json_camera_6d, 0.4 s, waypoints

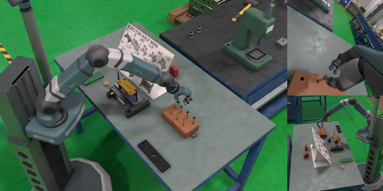R 206 36 1729, 0 69 72, 98 -15 14, 17, tips 15 31 124, 24 62 125, 6 63 125. Base. Camera 1411, -1 -69 -72
{"arm": {"position": [0.206, 0.036, 1.729], "rotation": [-0.209, -0.708, 0.675, 0.978, -0.152, 0.143], "gripper": 0.017, "thumb": [0.015, 0.031, 0.124], "index": [0.024, 0.062, 0.125], "middle": [0.006, 0.063, 0.125]}, "base": [0.000, 0.000, 0.000]}

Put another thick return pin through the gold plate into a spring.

{"arm": {"position": [0.205, 0.057, 1.750], "rotation": [-0.208, -0.707, 0.676, 0.978, -0.152, 0.142], "gripper": 0.017, "thumb": [0.015, 0.031, 0.124], "index": [0.024, 0.062, 0.125], "middle": [0.006, 0.062, 0.125]}, "base": [0.000, 0.000, 0.000]}
